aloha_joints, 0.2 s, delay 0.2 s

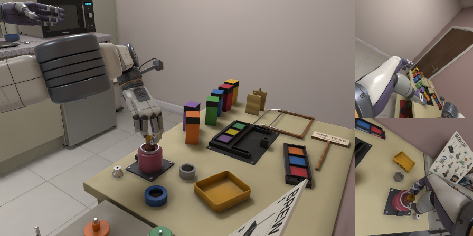R joints 112 48 -118 88 83 -109 142, 547 -404 101, 1 0 -100, -32 -95 0, 25, tips 15 26 124, 24 66 126, 7 67 125, -9 40 66, -22 39 59. L joints 57 16 -15 116 42 -75 91, 587 49 386, 28 -94 -17, -96 -27 -6, 96, tips 15 12 123, 21 -106 124, 4 -106 125, -13 -107 122, -28 -104 102. Torso joints 592. Camera 30 -847 471, 75 51 -42, 57 -82 2
[0.987, 0.286, -0.266, 2.025, 0.736, -1.308, 1.597, 1.00, 0.015, 0.012, 0.123, 0.021, -0.106, 0.124, 0.004, -0.106, 0.125, -0.013, -0.107, 0.122, -0.028, -0.104, 0.102, 1.951, 0.840, -2.066, 1.543, 1.446, -1.896, 2.484, 0.26, 0.015, 0.026, 0.124, 0.024, 0.066, 0.126, 0.007, 0.067, 0.125, -0.009, 0.040, 0.066, -0.022, 0.039, 0.059, 0.592]

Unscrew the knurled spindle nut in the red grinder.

[0.988, 0.286, -0.265, 2.024, 0.739, -1.309, 1.597, 1.00, 0.015, 0.012, 0.123, 0.021, -0.106, 0.124, 0.004, -0.106, 0.125, -0.013, -0.107, 0.122, -0.028, -0.104, 0.102, 1.933, 0.714, -2.144, 1.240, 1.784, -1.987, 2.881, 0.04, 0.015, 0.030, 0.124, 0.024, 0.059, 0.125, 0.006, 0.059, 0.125, -0.009, 0.040, 0.065, -0.021, 0.039, 0.059, 0.591]
